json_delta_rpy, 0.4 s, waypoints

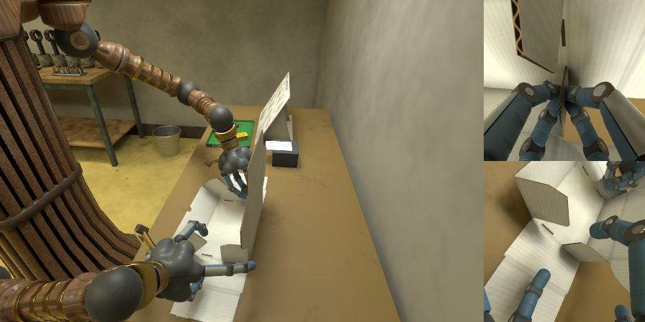R 638 -196 85, 17 76 -63, 98 -8 17, 195, tips 0 -142 159, 60 0 179, 0 137 162, -45 0 179. L 701 116 51, 36 -15 -92, -61 71 -35, 2, tips 0 11 178, 12 -1 178, 1 -11 178, -10 1 178. Base. Camera 831 -591 659, -18 82 -55, 98 21 -1

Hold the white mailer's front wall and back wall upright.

{"right": {"position": {"x": 1.5, "y": 41.2, "z": -25.0}, "rotation": {"roll": 0.0, "pitch": 0.0, "yaw": -0.1}, "thumb": {"thumb_x": 0.0, "thumb_y": 3.4, "thumb_z": 1.5}, "index": {"index_x": 0.1, "index_y": 0.0, "index_z": -0.1}, "middle": {"middle_x": 0.0, "middle_y": 0.6, "middle_z": -0.5}, "ring": {"ring_x": 0.1, "ring_y": 0.0, "ring_z": 0.1}}, "left": {"position": {"x": 0.7, "y": -0.2, "z": -4.2}, "rotation": {"roll": -0.1, "pitch": 0.6, "yaw": -0.3}, "grip": 0.00, "thumb": {"thumb_x": 1.0, "thumb_y": -15.2, "thumb_z": -10.2}, "index": {"index_x": -26.0, "index_y": 10.0, "index_z": -19.0}, "middle": {"middle_x": -7.9, "middle_y": 24.0, "middle_z": -16.0}, "ring": {"ring_x": 22.0, "ring_y": -9.0, "ring_z": -14.0}}, "base": {"forward": 0.0, "left": -0.1, "turn_left": 0.0}}
